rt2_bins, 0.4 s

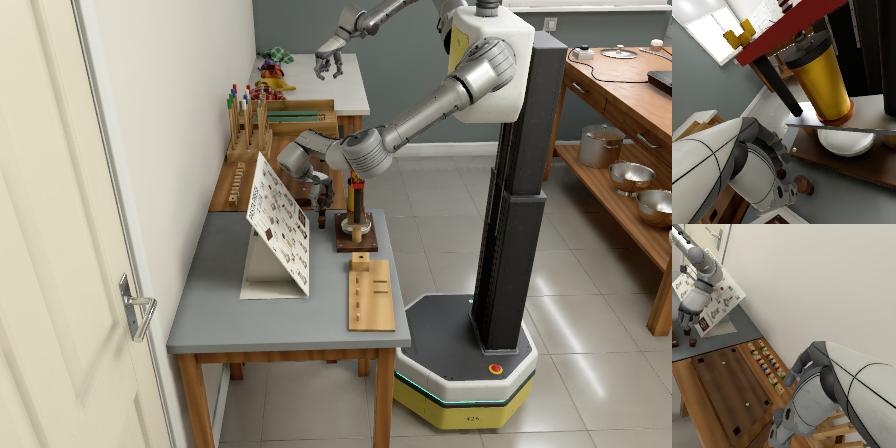R 496 -421 372, 0 0 -100, 91 42 0, 20, tips 16 26 122, 17 76 123, 7 47 80, -11 43 71. L 531 25 81, 0 0 -100, 64 77 0, 27, tips 16 -32 132, 25 -74 135, 7 -75 134, -11 -43 70. Base. Camera 521 1701 1007, -2 -86 -51, -100 3 0

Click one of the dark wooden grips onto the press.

0 128 128 128 128 128 128 207 128 128 128 128 128 128 128 128 128 128 128 128 128 129 123 128 129 128 155 127 136 130 129 124 129 128 124 130 128 128 128 128 128 128
